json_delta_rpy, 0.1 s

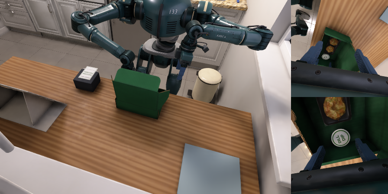R 411 -93 880, 7 0 -100, 100 -1 7, 75. L 384 168 1059, 15 -10 -98, 97 21 13, 80. Base. Camera 1066 195 1621, -64 -18 -75, -30 95 3

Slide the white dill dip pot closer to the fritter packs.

{"right": {"position": {"x": 1.6, "y": 0.4, "z": -13.9}}}
